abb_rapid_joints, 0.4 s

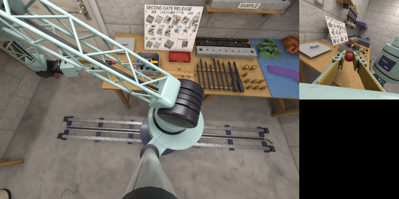R joints -24 63 97 -37 95 -21, 607 35 947, -46 -86 -20, -88 44 14, 28. Torso joints 154. Base. Head -45 69. Camera 19 170 1557, 26 -26 -93, -71 -71 0
MoveAbsJ [-24.0,62.7,97.0,-36.9,94.6,-20.7], vmax, fine, tool0;
g_MoveTo 28.4;
Set_torso [153.9];
Set_base [0.0,0.0,0.0];
Set_head [-45.1,68.7];

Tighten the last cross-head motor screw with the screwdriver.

MoveAbsJ [-25.2,51.0,107.1,-41.2,85.7,-31.6], vmax, fine, tool0;
g_MoveTo 0.0;
Set_base [-0.1,0.0,0.0];
